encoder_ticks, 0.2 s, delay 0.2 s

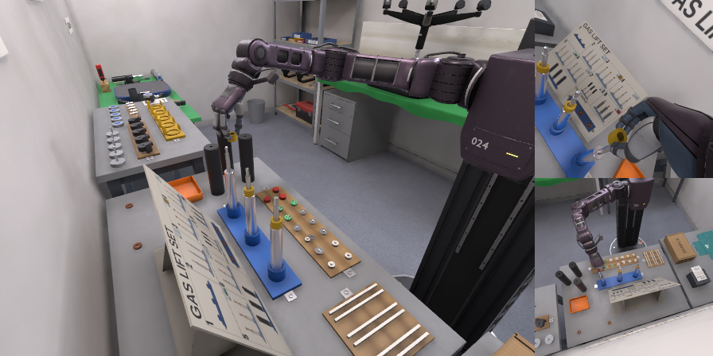R joints 92 65 -79 74 93 -66 -8, 571 -379 281, 0 1 -100, 96 29 0, 18, tips 13 23 105, 20 53 105, 5 53 105, -8 35 47, -18 35 43. Torso joints 649. Base. Camera 775 243 561, -37 -76 -54, -89 45 -2
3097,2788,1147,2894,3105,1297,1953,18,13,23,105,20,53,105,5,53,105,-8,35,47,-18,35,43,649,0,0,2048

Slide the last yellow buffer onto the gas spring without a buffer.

3142,2763,1097,2826,3121,1302,1930,3,14,36,102,19,46,104,5,47,103,-8,36,47,-18,35,43,646,0,0,2048
